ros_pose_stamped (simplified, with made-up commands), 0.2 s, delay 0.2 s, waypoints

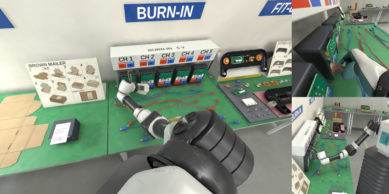R 474 -540 48, 39 -50 -77, -78 -62 1, 0, tips 12 37 123, 17 57 125, 7 45 63, -10 43 56, -22 42 51. Base. Head -49 49. Camera 52 -61 688, 42 -50 -76, -75 -66 2
pose: {position: {x: 0.4738, y: -0.5402, z: 0.0480}, orientation: {x: 0.849, y: -0.408, z: 0.302, w: 0.148}}
gripper: {position: 0.0000}
thumb: {thumb_x: 0.0122, thumb_y: 0.0370, thumb_z: 0.1230}
index: {index_x: 0.0166, index_y: 0.0571, index_z: 0.1252}
middle: {middle_x: 0.0068, middle_y: 0.0452, middle_z: 0.0630}
ring: {ring_x: -0.0098, ring_y: 0.0429, ring_z: 0.0559}
little: {little_x: -0.0217, little_y: 0.0421, little_z: 0.0506}
base: {forward: 0.0000, left: 0.0000, turn_left: 0.000}
head: {pan: -0.851, tilt: 0.848}

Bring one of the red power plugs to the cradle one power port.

pose: {position: {x: 0.4829, y: -0.5471, z: 0.0473}, orientation: {x: 0.840, y: -0.423, z: 0.304, w: 0.151}}
thumb: {thumb_x: 0.0206, thumb_y: 0.0590, thumb_z: 0.1143}
index: {index_x: 0.0214, index_y: 0.0304, index_z: 0.1121}
middle: {middle_x: 0.0068, middle_y: 0.0452, middle_z: 0.0634}
ring: {ring_x: -0.0099, ring_y: 0.0430, ring_z: 0.0566}
little: {little_x: -0.0215, little_y: 0.0417, little_z: 0.0511}
base: {forward: 0.0002, left: 0.0000, turn_left: 0.000}
